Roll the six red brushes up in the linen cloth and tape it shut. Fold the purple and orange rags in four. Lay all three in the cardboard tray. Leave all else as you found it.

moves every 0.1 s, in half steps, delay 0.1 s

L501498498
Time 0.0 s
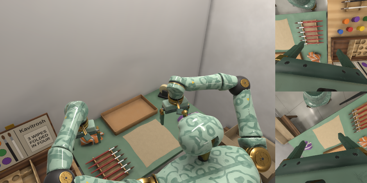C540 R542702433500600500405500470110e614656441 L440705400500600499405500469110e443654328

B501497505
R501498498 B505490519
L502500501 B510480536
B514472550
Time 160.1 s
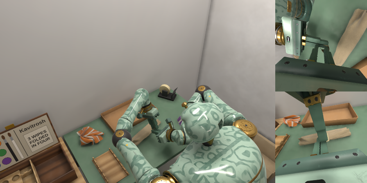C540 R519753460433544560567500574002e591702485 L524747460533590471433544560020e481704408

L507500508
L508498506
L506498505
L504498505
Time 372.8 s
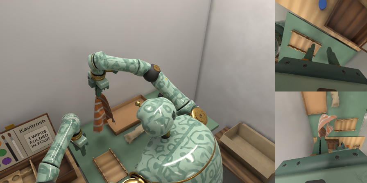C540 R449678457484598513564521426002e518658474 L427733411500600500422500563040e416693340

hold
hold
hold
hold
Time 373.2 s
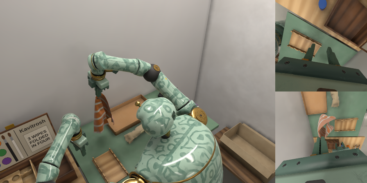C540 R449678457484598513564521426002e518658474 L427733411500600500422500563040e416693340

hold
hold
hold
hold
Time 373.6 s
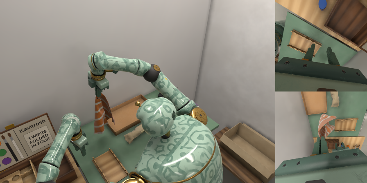C540 R449678457484598513565521426002e518658474 L427733411500600500422500563040e416693340

hold
hold
B498498498
B492493494
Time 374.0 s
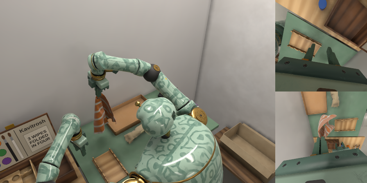C540 R449678457484598513564521426002e518658474 L427733411500600500422500563040e417693340

B484487488
B475481482
B468476476
B462471472
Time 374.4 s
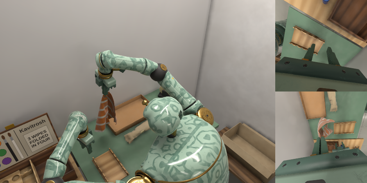C540 R464678462485598514561521424002e537658476 L439733416500600500425500566040e428693347

B458467468
B455465466
B453464465
B453464465
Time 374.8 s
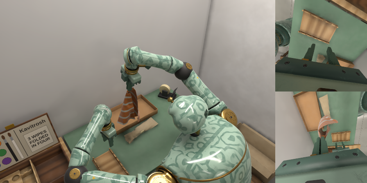C540 R497678470486598515553521418002e572658476 L468733427500600500432500573040e451693359

B454465466
B457467468
B462470472
B469475476
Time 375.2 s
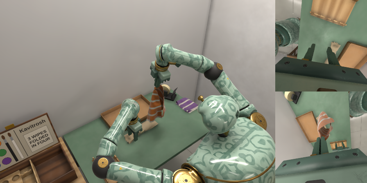C540 R532678474487598517545521413002e605658473 L499732434500600500439500580040e474693369

B476481482
B483487488
B492493494
hold
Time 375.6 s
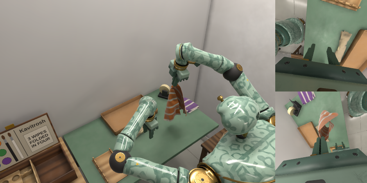C540 R549678475488598517541521411002e619658471 L514732436500600500443500582040e483693372

hold
hold
hold
hold
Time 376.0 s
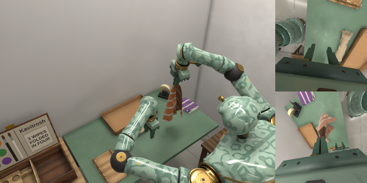C540 R549678475488598517541521411002e619658471 L514733436500600500443500582040e484693372

hold
hold
hold
hold
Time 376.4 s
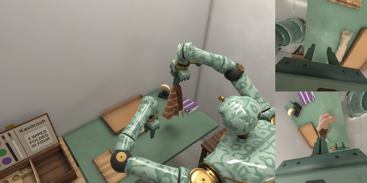C540 R549678475488598517541521411002e619658471 L513733437500600500443500582040e483693372

hold
hold
hold
hold
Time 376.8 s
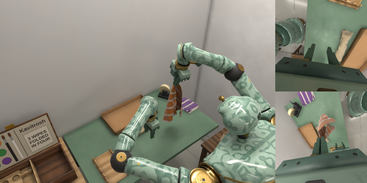C540 R549678475488598517541521411002e619658471 L513733437500600500443500582040e483693372

hold
hold
hold
hold
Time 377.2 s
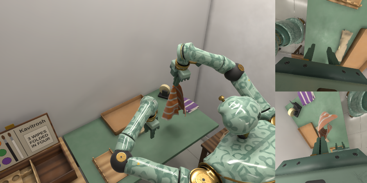C540 R549678475488598517541521411002e619658471 L513733437500600500443500582040e483693372

hold
hold
hold
hold
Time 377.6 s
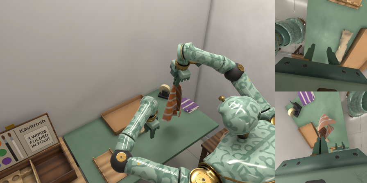C540 R549678475488598517541521411002e619658471 L513733437500600500443500582040e483693372

hold
hold
hold
hold
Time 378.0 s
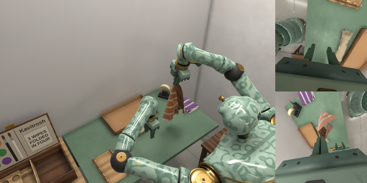C540 R549678475488598517541521411002e619658471 L513733437500600500443500582040e483693372

hold
hold
hold
hold
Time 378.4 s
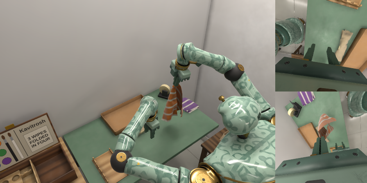C540 R549678475488598517541521411002e619658471 L513733437500600500443500582040e483693372

hold
hold
hold
hold
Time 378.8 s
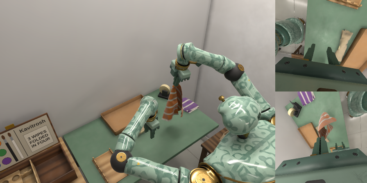C540 R549678475488598517541521411002e619658471 L513733437500600500443500582040e483693372

hold
hold
hold
hold
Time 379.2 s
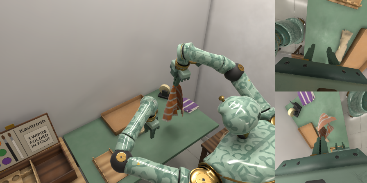C540 R549678475488598517541521411002e619658471 L513733437500600500443500582040e483693372

hold
hold
hold
hold
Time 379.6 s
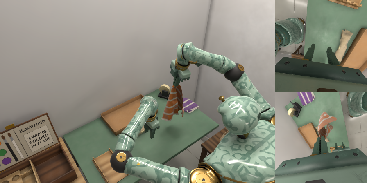C540 R549678475488598517541521411002e619658471 L513733437500600500443500582040e483693372

hold
hold
hold
hold
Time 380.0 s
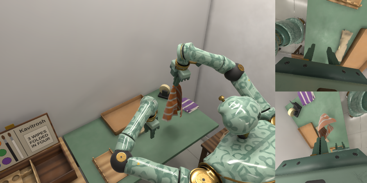C540 R549678475488598517541521411002e619658471 L513733437500600500443500582040e483693372

hold
hold
hold
hold
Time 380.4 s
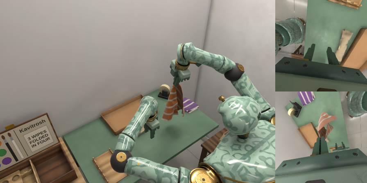C540 R549678475488598517541521411002e619658471 L513733437500600500443500582040e483693372

hold
hold
hold
hold
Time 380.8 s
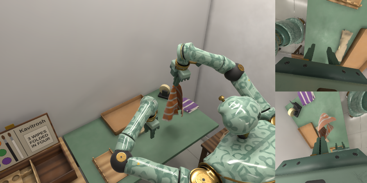C540 R549678475488598517541521411002e619658471 L513733437500600500443500582040e483693372

hold
hold
hold
hold
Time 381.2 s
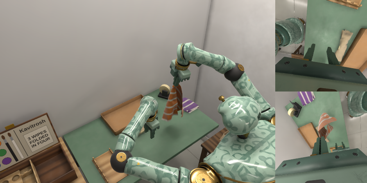C540 R549678475488598517541521411002e619658471 L513733437500600500443500582040e483693372

hold
hold
hold
hold
hold
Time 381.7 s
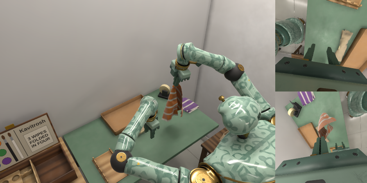C540 R549678475488598517541521411002e619658471 L513733437500600500443500582040e483693372

hold
hold
hold
hold
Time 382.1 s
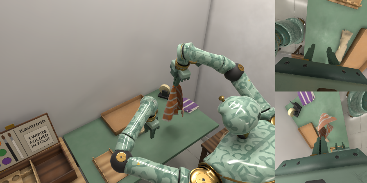C540 R549678475488598517541521411002e619658471 L513733437500600500443500582040e483693372

hold
hold
hold
hold
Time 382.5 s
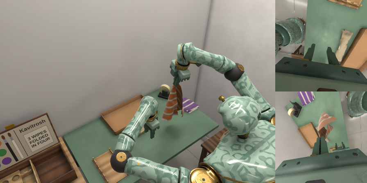C540 R549678475488598517541521411002e619658471 L513733437500600500443500582040e483693372

hold
hold
hold
hold
hold
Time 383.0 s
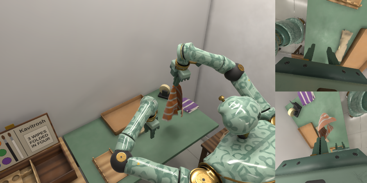C540 R549678475488598517541521411002e619658471 L513733437500600500443500582040e483693372

hold
hold
hold
hold
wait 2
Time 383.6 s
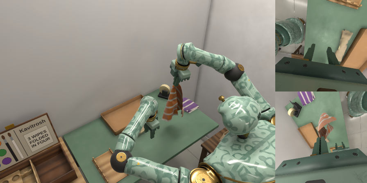C540 R549678475488598517541521411002e619658471 L513733437500600500443500582040e483693372

hold
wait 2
R510500503498512504500 L505498503505500494500
R517502507497526505500 L511498508509500487500
R520502508497530505500 L513498509511500483500
